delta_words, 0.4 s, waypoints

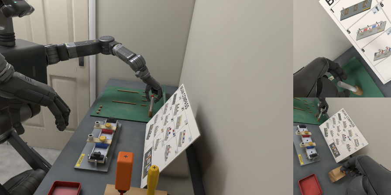R -218 282 387, 0 100 0, 84 0 54, 64, tips 14 7 124, 21 86 126, 4 87 126, -13 87 122, -27 89 109. L 84 476 978, 0 100 0, -100 0 5, 21, tips 15 -30 124, 23 -65 125, 6 -66 125, -10 -40 66, -21 -39 60. Base. Camera 593, 5 43 90, 99 -11 0

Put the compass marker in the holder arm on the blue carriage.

R right 0 tipaway 0 close 1t500500500i500500500m500500500r500500500l500500500 L right 0 close 8t500496500i500505500m500505500r499500500l500501500 B500500500
